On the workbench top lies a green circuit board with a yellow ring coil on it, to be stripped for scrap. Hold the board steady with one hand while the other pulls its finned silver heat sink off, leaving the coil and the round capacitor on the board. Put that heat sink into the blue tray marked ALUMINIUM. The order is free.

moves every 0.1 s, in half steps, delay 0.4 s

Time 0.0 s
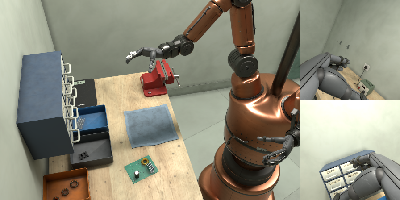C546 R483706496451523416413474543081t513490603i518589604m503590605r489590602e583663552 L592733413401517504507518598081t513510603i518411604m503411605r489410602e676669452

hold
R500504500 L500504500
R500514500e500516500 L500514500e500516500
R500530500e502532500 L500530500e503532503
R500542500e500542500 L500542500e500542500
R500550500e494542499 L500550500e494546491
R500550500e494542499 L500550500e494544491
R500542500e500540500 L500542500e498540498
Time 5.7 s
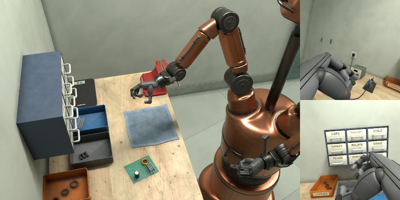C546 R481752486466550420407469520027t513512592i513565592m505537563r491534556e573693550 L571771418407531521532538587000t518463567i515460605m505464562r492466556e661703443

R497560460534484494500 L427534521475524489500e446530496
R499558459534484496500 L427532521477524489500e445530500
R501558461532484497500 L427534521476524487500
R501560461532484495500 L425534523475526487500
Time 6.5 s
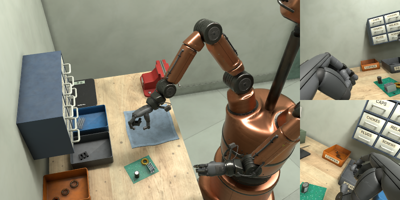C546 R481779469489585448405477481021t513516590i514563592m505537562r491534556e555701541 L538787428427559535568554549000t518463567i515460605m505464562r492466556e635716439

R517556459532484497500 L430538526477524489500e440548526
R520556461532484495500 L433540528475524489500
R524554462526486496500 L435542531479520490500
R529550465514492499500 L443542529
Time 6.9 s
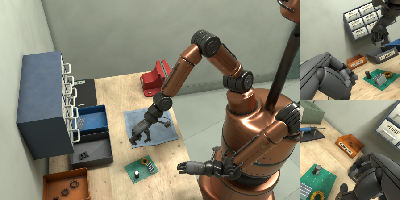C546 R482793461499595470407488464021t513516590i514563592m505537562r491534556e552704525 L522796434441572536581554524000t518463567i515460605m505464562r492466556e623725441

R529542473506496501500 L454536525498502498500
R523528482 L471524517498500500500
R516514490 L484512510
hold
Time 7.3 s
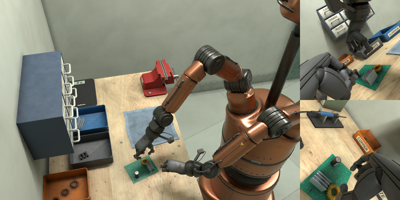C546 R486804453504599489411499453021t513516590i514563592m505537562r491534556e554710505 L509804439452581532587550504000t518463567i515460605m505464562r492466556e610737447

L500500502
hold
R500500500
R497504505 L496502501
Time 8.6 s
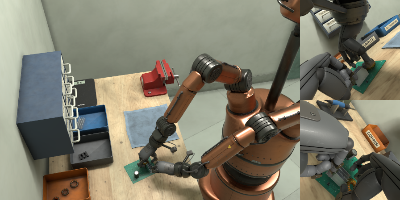C546 R490819452504600492412500453021t513516590i514563592m505537562r491534556e551716499 L499816444452582531587550503000t518463567i515460605m505464562r492466556e603752451

L500506500i500501500
Ri500495500 L500512500
Ri500496501 L500516500
Rt500499501i500496501 L500520500
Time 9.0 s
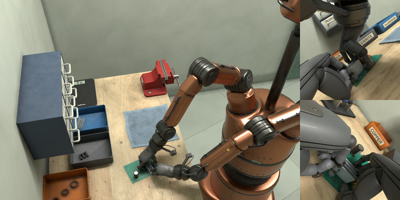C546 R490823452503600492411499454021t513516590i514562591m505537562r491534556e548719498 L498820444452582531587550503000t518463567i515460605m505464562r492466556e602755450

Rt500497500i501496500 L500522500
Ri501495500 L500524500
Rt500503499i500497499
Rt501515496i502489494m500500498r500500498
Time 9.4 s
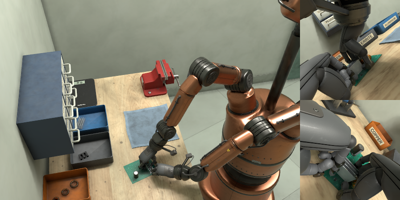C546 R490823452503600492412499453014t514520590i514556591m505537562r491534556e548719498 L498820444451581531586551503000t518463567i515460605m505464562r492466556e602756450

Rt502524491i504481488m500500497
Rt503523489i505479485r500500497
Rt503523488i505478484m500500497 L500526500
Rt503523487i505477484m500500497r500500498
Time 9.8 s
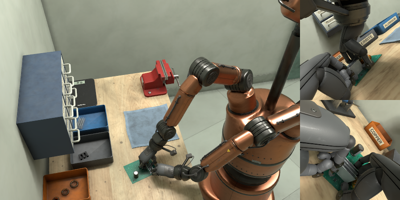C546 R490823452503600492411499453012t514520590i515553591m505537562r491534556e548719498 L498820444451581531586551503000t518463567i515460605m505464562r492466556e602756450

Rr500500498
Ri505476483m500500497r500500498
hold
Rm500500498r500500498
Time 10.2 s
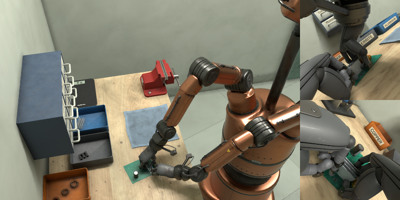C546 R490823452503600492411499453008t514525590i515553592m505537559r491534553e548719498 L498820444450581531586551503000t518463567i515460605m505464562r492466556e602757450

Rm500500498r500500498 Li499500500
L500528500
R500504500i505476482m500501498r500501498 L500536500
R500502500 L500542500
hold
R498502498503500495500
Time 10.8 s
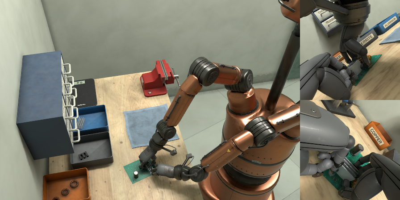C546 R490823452503600492411499453008t515525590i515553592m505537555r491534549e548719498 L498820444450581531586551503000t518463567i514460605m505464562r492466556e602757450

R498502498508500488500r500501499
R498502498508500482500
R498502498510500479500
R500502500512500479500
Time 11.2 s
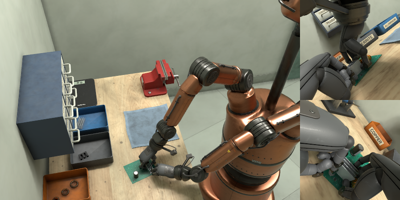C546 R490823452503600492411499453008t515526591i515553592m505538553r491535548e548719498 L498820444450580532585552503000t518463567i514460605m505464562r492466556e602757450

R500504500512500479500t503523484i505477483
R500506500512500479500
R500506500512500479500
R500506500512500479500t503524481i505478484
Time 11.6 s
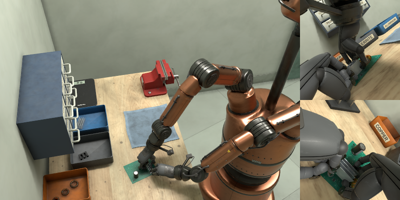C546 R490823452515599498412513454008t515525592i515553592m505538553r491536547e548721497 L498820444450580532585552503000t518463567i514460605m505464562r492466556e602757450

R500506500512500479500
R500508502512500479500
R500508502514502478500
R500508502514502478500
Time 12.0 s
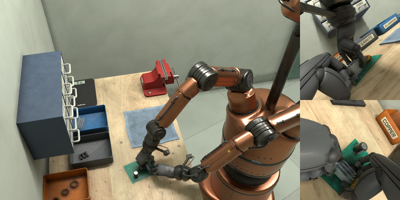C546 R490822452527596504415526455009t514524593i515552591m505538553r491536547e547723495 L499820444450580532585552503000t518463567i514460605m505464562r492466556e602757450

R502510502514500478500
R503510503512500479500t503526478i505478485 L500540500
R503510503512500479500 Li500503499
R503510503513500476500i505479487
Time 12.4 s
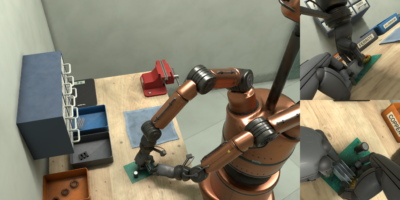C546 R490822452536593509418536456010t515523594i515552591m505538553r491536547e546726493 L498821444450580532585552503000t518463567i514457605m505464562r492466556e602757450

R503512503513502476500 Li500504498
R503512503512502479500 Li501506498
R503512503512500479500t503525480i505479485 Li500505498
R503516503512500481500t502522485i506477483 Li501509496
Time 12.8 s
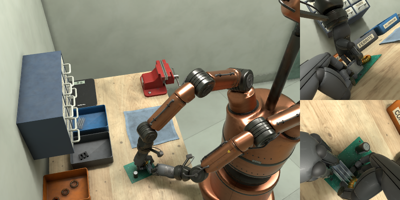C546 R490821452543589513421544458011t515522595i515552590m505538553r491536547e544730492 L499821444449580532585552503000t518463567i514457606m505464562r492466556e602757450

R503516503510500481500
R503516503509500484500 Li502510496
R505518503509500484500 Li501508497
R505518505509500486500
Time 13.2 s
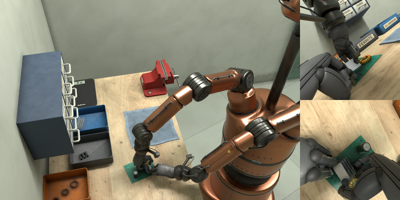C546 R490820452552584517426554461008t516525591i515553592m505538553r491536547e542735491 L498821444449580532585553503000t518463567i514457605m505464562r492466556e602758450

Li501508497
Li501509497
hold
hold
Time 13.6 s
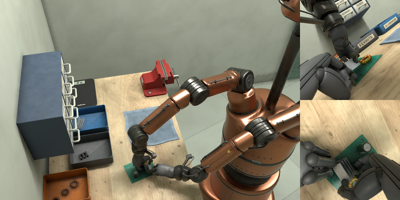C546 R490819452558579520430561463008t516525591i515552592m505538553r491536547e540740490 L498821444449580532585553503000t518463567i514457605m505464562r492466556e602758450

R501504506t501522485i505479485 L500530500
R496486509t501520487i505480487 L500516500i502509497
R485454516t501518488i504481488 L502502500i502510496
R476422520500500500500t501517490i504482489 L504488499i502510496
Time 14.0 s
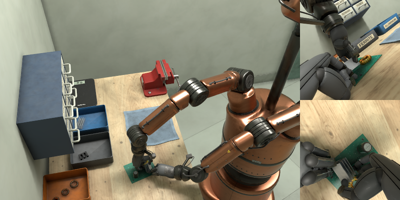C546 R490819452559578521431562463008t516525591i515552592m505538553r491536547e539742490 L498821444449580532585553503000t518463567i514457605m505464562r492466556e602758450

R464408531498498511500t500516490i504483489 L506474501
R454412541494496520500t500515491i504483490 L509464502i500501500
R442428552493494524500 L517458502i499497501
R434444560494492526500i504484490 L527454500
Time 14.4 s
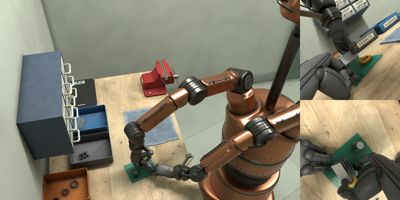C546 R488813454560577522432564464008t516525591i515553592m505538553r491536547e539740492 L498820444451582531586550503000t518463567i515462604m505464562r492466556e602756450

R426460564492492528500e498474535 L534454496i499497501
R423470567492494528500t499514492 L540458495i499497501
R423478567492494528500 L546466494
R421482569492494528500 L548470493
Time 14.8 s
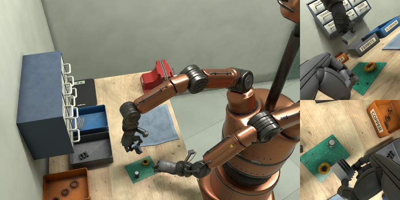C546 R476796464547586521425552459008t516525591i515553592m505538553r491536547e539730499 L501812444452582531587550503000t517463567i515465603m505464562r492466556e604748450

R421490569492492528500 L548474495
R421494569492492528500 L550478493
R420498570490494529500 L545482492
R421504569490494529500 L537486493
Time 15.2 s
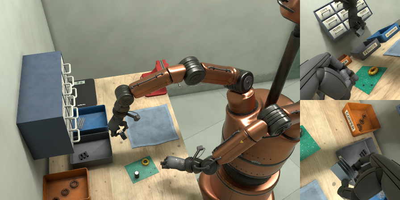C546 R458790479527595517418532453008t516525591i515553592m505538553r491536547e537726507 L510804443452582531587550503000t518463567i515462604m505464562r492466556e610736448

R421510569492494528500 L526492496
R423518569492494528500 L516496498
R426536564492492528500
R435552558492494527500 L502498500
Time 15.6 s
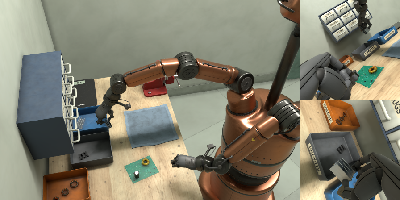C546 R440789494505599512416510447008t516525591i515553592m505538553r491536547e532728517 L520799441452582531587550503000t518463567i515461604m505464562r492466556e618727446

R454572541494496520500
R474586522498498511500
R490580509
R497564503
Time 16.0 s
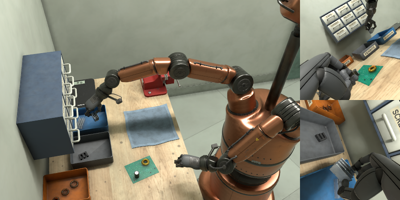C546 R423795509483598506419489443008t515525591i515553592m505538553r491536547e525738528 L523798441452582531587550503000t518463567i515461604m505464562r492466556e620724445

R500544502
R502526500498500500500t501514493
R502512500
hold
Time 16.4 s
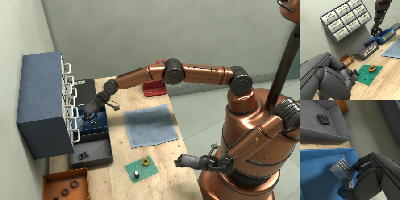C546 R417812513476597505420483442008t515525591i515553592m505538553r491536547e521751534 L523798441452582531587550503000t518463567i515461604m505464562r492466556e620724445

L500500500
hold
hold
hold
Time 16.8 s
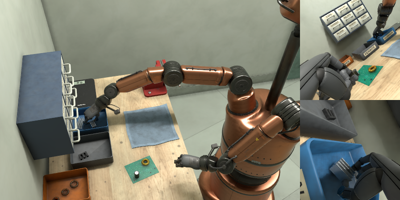C546 R417817513476597504420482442009t516524591i515552592m505538553r491536547e520755535 L523798441452582531587550503000t518463567i515461604m505464562r492466556e620724445

hold
R500496500
hold
R502498500
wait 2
R500502500
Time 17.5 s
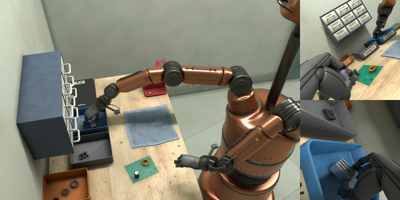C546 R417817513476597504420483442009t516524591i515552592m505538553r491536547e520755535 L523798441452582531587550503000t518463567i515461604m505464562r492466556e620724445

R500506500
R500510502
R500510502
R502510500
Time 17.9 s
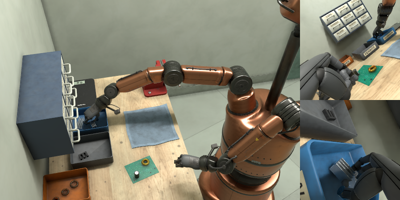C546 R417817513476597504420482442009t516524591i515552592m505538553r491536547e520755535 L523798441452582531587550503000t518463567i515461604m505464562r492466556e620724445

R502512500
R500512500
R500510500
R502498500
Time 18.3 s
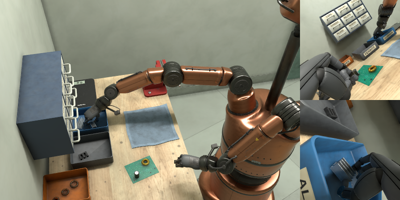C546 R417819513476597504420482442009t516524591i515552592m505538553r491536547e520756535 L523798441452582531587550503000t518463567i515461604m505464562r492466556e620724445

R500498500
hold
hold
hold
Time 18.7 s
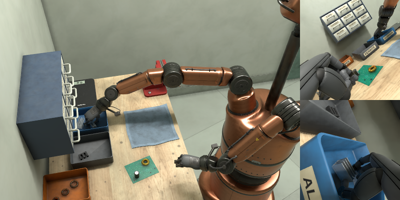C546 R417820513476597504420482442009t516524590i515552592m505538553r491536547e519757535 L523798441452582531587550503000t518463567i515461604m505464562r492466556e620724445

hold
Rt500509497i502490495
Rt500502499i500498499
Rt500498500i500502500
Rt500496501i500504500
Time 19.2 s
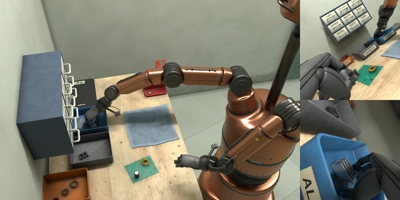C546 R417820513476597504420483442009t516524591i515552591m505538553r491536547e519757535 L523798441452582531587550503000t518463567i515461604m505464562r492466556e620724445

Rt499492500i499509500m500500501r500499501
Rt498490501i499510500m500499505r500499504
Rt498495500i499507500m500498506r500498505
Rt499499500m500499506r500499506
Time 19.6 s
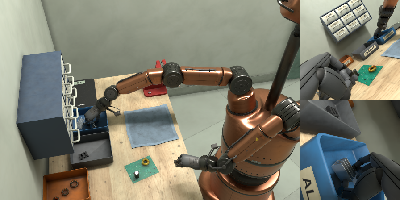C546 R417820513476597504420483442010t516523591i515554592m505538553r491536547e519757535 L523798441452582531587550503000t518463567i515461604m505464562r492466556e620724445

R500494500t499502499m500500505
R500482500r500500503
R500462500r500500502
R502438502m500500501
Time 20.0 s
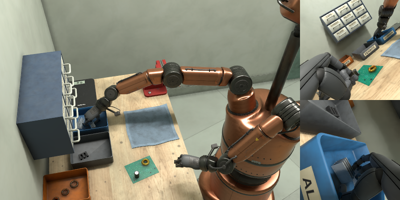C546 R417820513476597504420483442023t514514592i514563592m505536558r491534551e519757535 L523798441452582531587550503000t518463567i515461604m505464562r492466556e620724445

R506420501
R515408503
R530406505
R553414508
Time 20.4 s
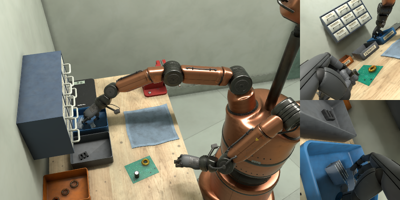C546 R417814513476597504420483442022t513516591i514563592m505537562r491534555e520755535 L523798441452582531587550503000t518463567i515461604m505464562r492466556e620724445

R566430510
R566452510
R551472507
R525488502
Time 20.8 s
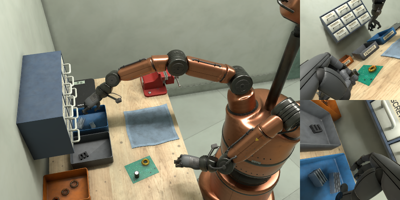C546 R422795514476597504420482442021t513516591i514563592m505536562r491534555e524739535 L523798441452582531587550503000t518463567i515461604m505464562r492466556e620724445

hold
R500502500
hold
hold
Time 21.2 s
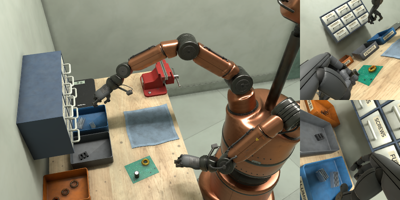C546 R435785516476597504420482442021t513516591i514563592m505536562r491534555e535720540 L523798441452582531587550503000t518463567i515461604m505464562r492466556e620724445

hold
R500498500
hold
hold
